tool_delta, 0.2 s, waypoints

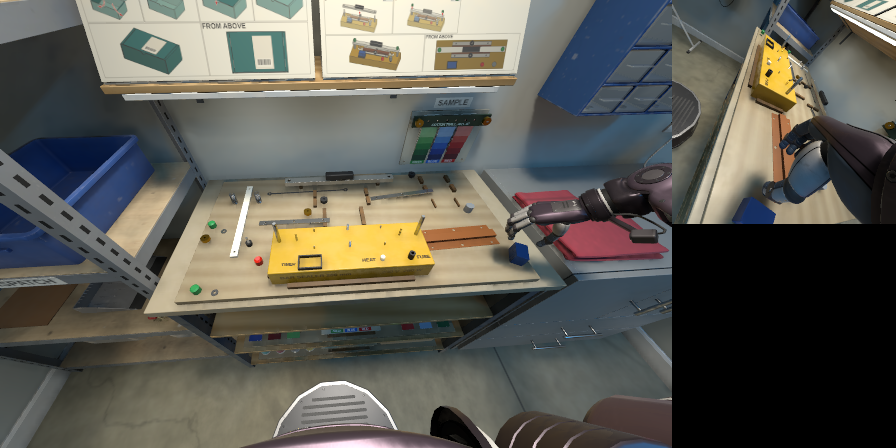R 446 415 319, 0 100 0, -91 0 41, 46, tips 13 10 104, 18 68 105, 3 69 105, -10 69 102, -23 70 92. Base. Camera 544, 0 75 66, 100 0 0

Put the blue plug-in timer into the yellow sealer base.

R497495503500500501501t500500500i500500500m500500500r500500500l500500500 B500444503
